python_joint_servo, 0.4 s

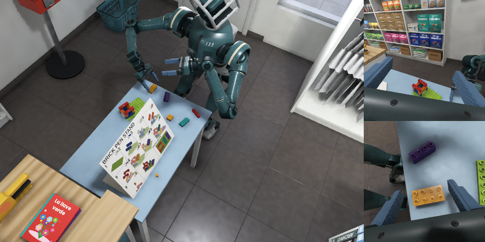R joints 59 55 -62 112 -76 73 -52, 396 -127 52, -12 60 -79, 98 19 0, 82. L joints 62 28 -26 129 -122 74 7, 446 32 363, 63 -75 -20, -77 -56 -31, 110. Torso joints 280. Base. Camera 1188 724 1447, -43 -33 -84, -66 75 5
right.servo_j([1.021, 0.961, -1.087, 1.948, -1.332, 1.273, -0.912])
right.gripper.move(0.082)
left.servo_j([1.086, 0.484, -0.458, 2.254, -2.129, 1.297, 0.114])
left.gripper.move(0.110)
torso.move(0.280)
base.move(0.000, 0.000, 0.000)

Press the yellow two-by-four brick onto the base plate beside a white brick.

right.servo_j([0.971, 0.955, -1.106, 1.916, -1.365, 1.235, -0.965])
right.gripper.move(0.078)
